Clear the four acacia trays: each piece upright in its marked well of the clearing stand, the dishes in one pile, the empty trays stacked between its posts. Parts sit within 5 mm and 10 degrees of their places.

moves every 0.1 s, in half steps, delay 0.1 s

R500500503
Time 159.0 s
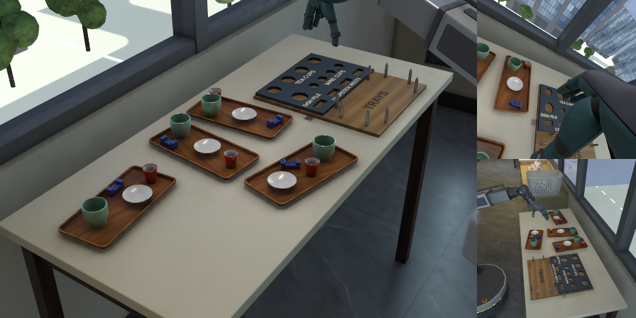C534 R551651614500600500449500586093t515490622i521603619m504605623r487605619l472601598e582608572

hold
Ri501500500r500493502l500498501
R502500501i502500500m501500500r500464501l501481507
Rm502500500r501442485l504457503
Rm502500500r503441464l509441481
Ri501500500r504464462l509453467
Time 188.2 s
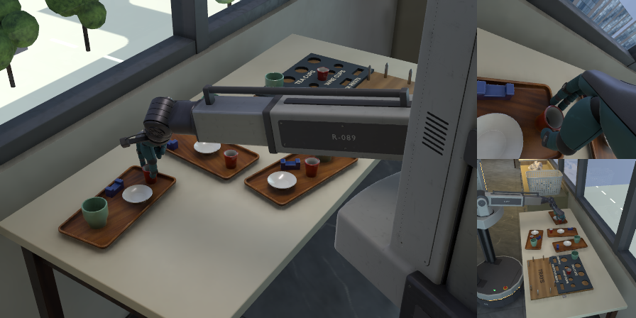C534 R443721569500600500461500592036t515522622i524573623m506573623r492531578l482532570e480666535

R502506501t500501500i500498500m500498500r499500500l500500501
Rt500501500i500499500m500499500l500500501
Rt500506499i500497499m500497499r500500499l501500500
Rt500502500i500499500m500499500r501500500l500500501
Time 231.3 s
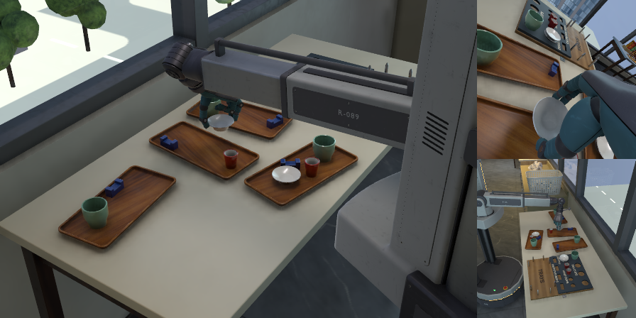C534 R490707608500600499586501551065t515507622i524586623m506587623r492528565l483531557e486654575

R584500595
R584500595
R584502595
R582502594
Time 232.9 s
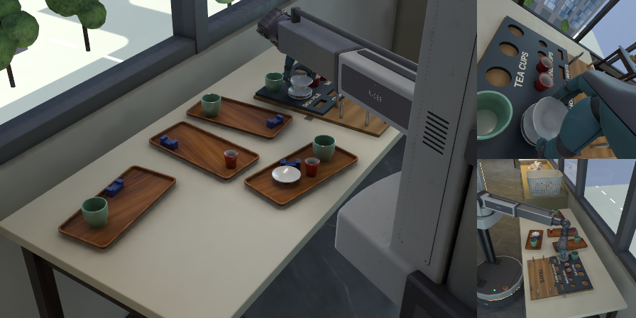C534 R546712671500600500586501551065t515507622i524586623m506587623r492528565l483531557e533659631

R500500500
hold
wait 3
R498498499
hold
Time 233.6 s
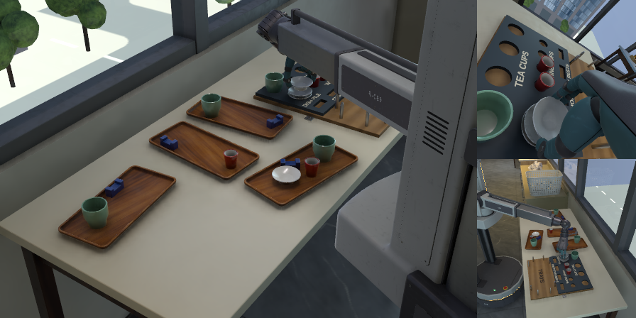C534 R546713671500600500586500551065t515507622i524586623m506587623r492528565l483531557e533659631

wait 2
R500502503
R501506506
R501508506
R502508504
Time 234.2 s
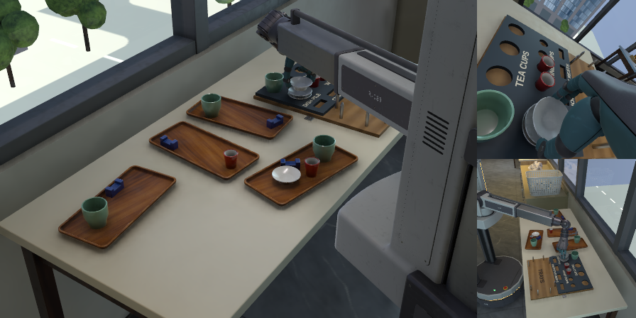C534 R546713671500600500586500551065t515507622i524586623m506587623r492528565l483531557e533660631

R502508501
R500508500
R500508500
R500510500
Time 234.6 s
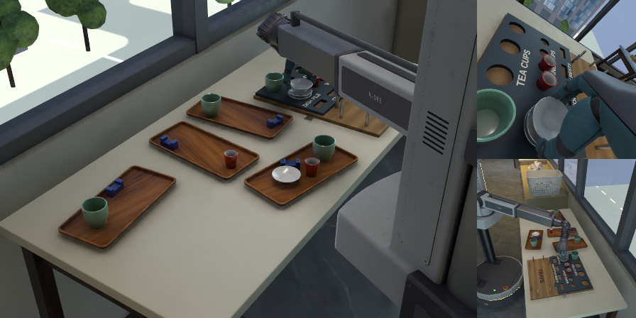C534 R546715672500600500586500551065t515507622i524586623m506587623r492528565l483531557e533662631

R500510500
R500508500
R502506501
hold
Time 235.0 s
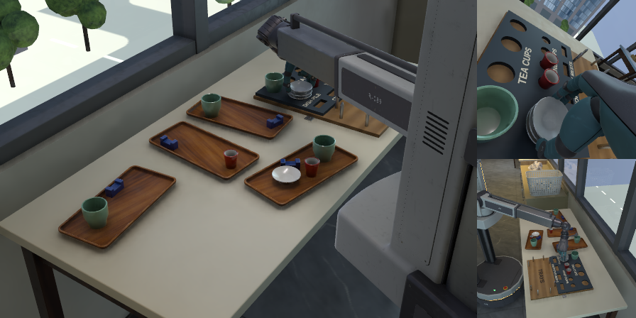C534 R546717672500600500586500551065t515507622i524586623m506587623r492528565l483531557e533663631

hold
hold
Rt500508500i500496501m500497500
R499498502t500501500i500499500m500499500r500500499
Rt500499500i500500499m500501500r500500501
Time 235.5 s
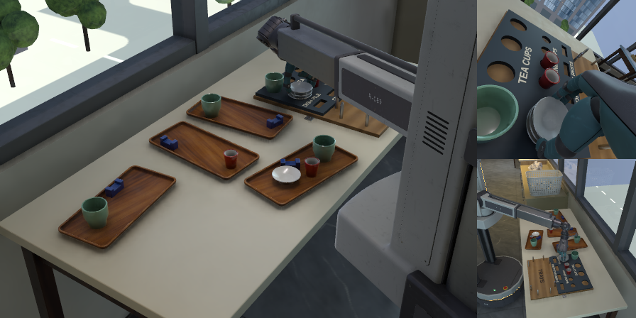C534 R546717672500600500586500551066t515506622i524587623m506588623r492528565l483531557e533663631

Ri500501500r499500500
Rt500499500m500501500r500500499
Rt500499500i500501500m500501500r500500499
R500498500t500495500i500504500m500505500
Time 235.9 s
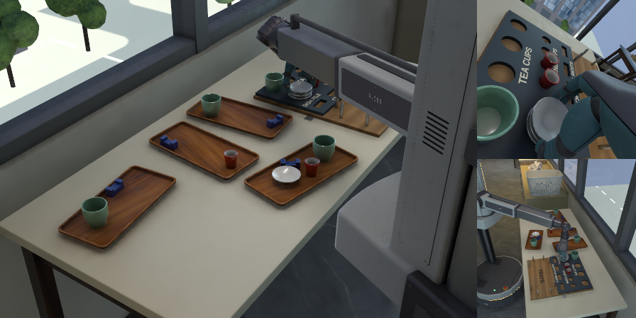C534 R546717672500600500586500551069t515505622i524588623m506589623r492528565l483531557e533663632

R500494500t500494500i500508499m500507500r500501505l500499505
R500484500t500496500i500506499m500505500r500501506l500500505
R498474499t500504500i500497501m500497500r499503511l499502513
R489466492500494500500i500495501
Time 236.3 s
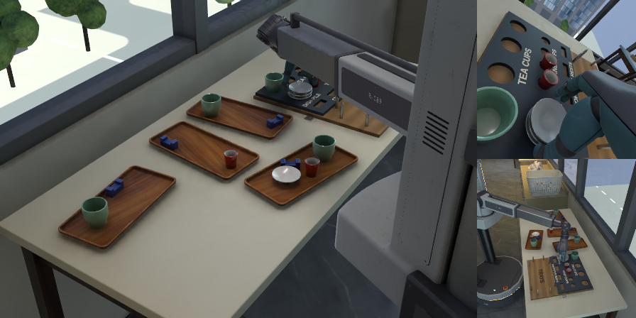C534 R546715672500600500586500551081t515499622i524595622m506595623r492529570l483531561e533662631

R473464482500488500500t500505500i500495501m500495500
R453470470500478500500t500504499i500497500m500496500
R434478458500466500500
R421484449500458500500t500501500i499500500m500499500
